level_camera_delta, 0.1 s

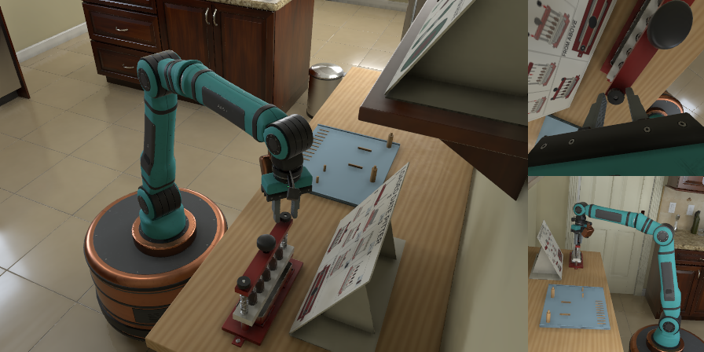R 59 767 850, 0 100 0, -94 0 -34, 35. Base. Camera 948, 1 61 80, 100 -1 0

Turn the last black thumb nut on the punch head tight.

R500500500500500500486 B500500500
